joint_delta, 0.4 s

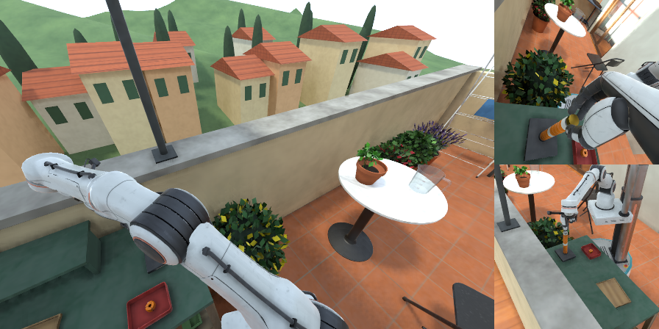R joints -54 46 53 -78 149 89, 470 426 999, -1 0 -100, -15 -99 0, 19, tips 22 46 176, 34 87 178, 9 86 177, -15 61 80, -31 60 73. Torso joints 487. Base. Camera 26 142 1565, 77 -16 -62, -20 -98 0

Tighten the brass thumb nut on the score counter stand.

R498494510506486502502t500499500i500501500m500501500r500500500l501500500 B500500500
